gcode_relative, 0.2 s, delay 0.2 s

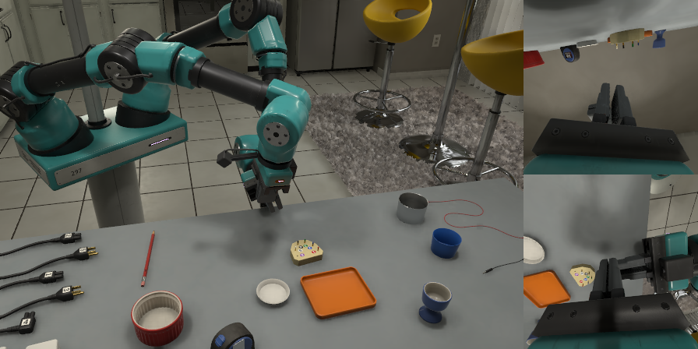R 765 20 925, -22 0 -98, -87 46 19, 1. L 755 56 884, 88 -43 -18, 47 82 32, 8. Camera 1306 -515 1451, -61 59 -53, 69 72 1

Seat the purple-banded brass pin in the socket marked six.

T1 G91 G1 X15.8 Y-2.8 Z-2.2 A-2.5 B-2.3 C12.3 S0.0
T2 G91 G1 X-15.0 Y8.8 Z4.7 A0.0 B0.0 C0.0 S48.1
